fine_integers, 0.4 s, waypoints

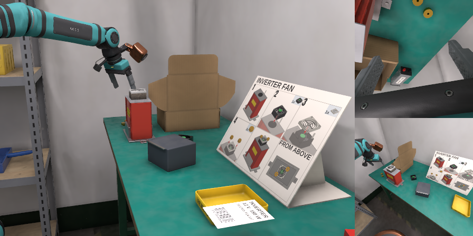R 742 139 184, 39 4 -92, -11 99 0, 98. Camera -136 -1016 411, 70 67 -25, 69 -72 0
74185,13932,18423,-1516,27357,297,9751

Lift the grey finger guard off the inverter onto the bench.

71095,9669,23824,2337,24966,-776,9751
